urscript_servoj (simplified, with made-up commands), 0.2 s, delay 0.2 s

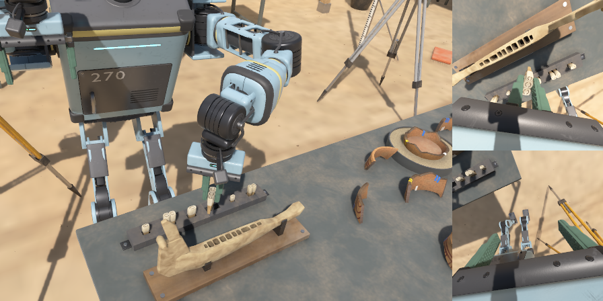R joints 145 50 -75 125 -53 108 -97, 326 -207 1162, 0 0 -100, 0 -100 0, 110. L joints 126 18 -99 74 101 -87 24, 582 91 973, -1 -1 -100, -51 -86 1, 16. Torso joints 410. Camera 1111 -160 1571, -69 36 -62, 38 92 11
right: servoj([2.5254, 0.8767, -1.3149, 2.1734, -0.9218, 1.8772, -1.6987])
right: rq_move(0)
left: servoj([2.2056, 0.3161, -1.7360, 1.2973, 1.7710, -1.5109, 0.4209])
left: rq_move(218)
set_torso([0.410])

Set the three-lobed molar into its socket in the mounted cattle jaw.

right: servoj([2.5233, 0.8778, -1.3160, 2.1749, -0.9230, 1.8758, -1.6993])
left: servoj([2.1641, 0.1929, -1.7025, 1.0334, 1.7443, -1.5510, -0.3792])
left: rq_move(255)
